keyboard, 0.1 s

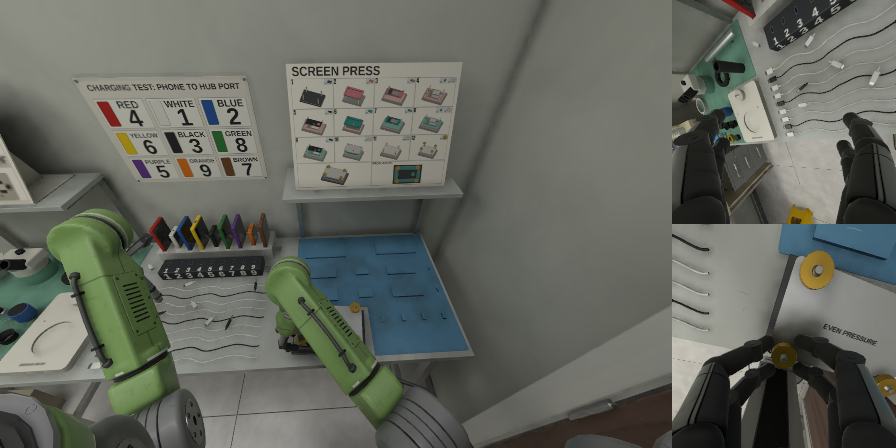R -89 647 274, 0 100 0, 95 0 31, 21, tips 18 -18 146, 18 19 146, -18 18 146, -18 -18 146. L -489 493 320, -46 86 21, 81 50 -29, 126, tips 18 74 147, 18 -74 146, -18 -74 146, -18 74 147. Base. Camera 716, 0 67 74, 100 0 0

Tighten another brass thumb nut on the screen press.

R> f1 q4 x6 thumb 0 4 -1 index 0 -5 -1 middle 0 -7 -1 ring 0 5 -1
